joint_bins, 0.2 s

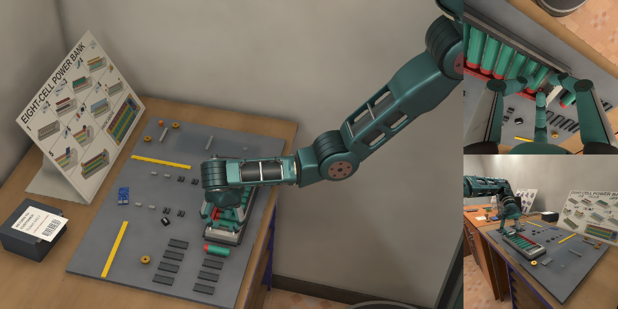R joints -24 32 58 -38 -104 -74, 516 127 45, 0 0 -100, -6 100 0, 31, tips 0 -23 152, 21 12 152, -21 12 152. Torso joints 823. Base. Camera 168 1124 1267, 23 -69 -68, -95 -31 0

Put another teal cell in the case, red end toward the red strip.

126 126 141 125 124 116 59 128 128 128 126 127 127 130 127 127 128 128 128 128
